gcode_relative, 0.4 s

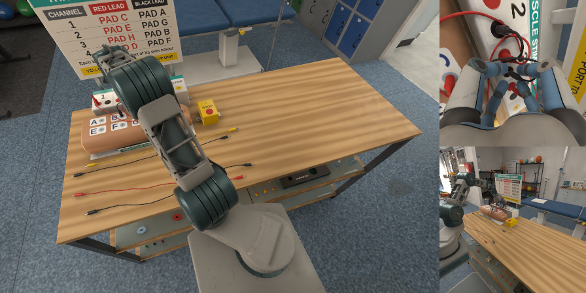R 749 229 951, 52 -10 -85, 46 -81 37, 29, tips 0 -25 157, 23 0 156, 0 23 157, -25 0 157. Base. Head -18 56. Camera 8 141 1526, 53 -17 -83, -31 -95 0

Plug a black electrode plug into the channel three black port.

G91 G1 X0.4 Y0.8 Z0.0 A0.0 B0.0 C0.0 S24.0
M100 (thumb) 0.0 3.1 -1.0
M100 (index) -3.9 0.0 -1.7
M100 (middle) 0.0 -4.3 -2.0
M100 (ring) 3.9 0.0 -1.9
